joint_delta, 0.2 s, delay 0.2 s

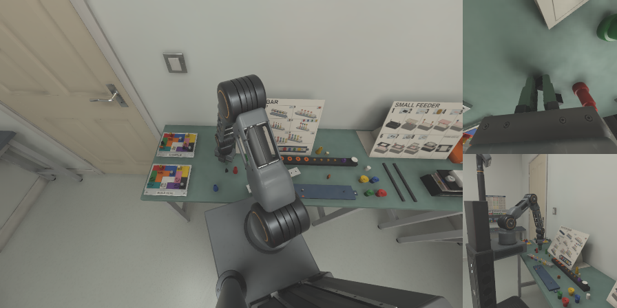R joints -6 47 116 0 17 48, 446 40 23, 0 0 -100, -67 -74 0, 13. Torso joints 571. Base. Camera 7 146 785, 52 -16 -84, -30 -95 0

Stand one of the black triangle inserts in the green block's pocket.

R492476509499515499487 B500500500
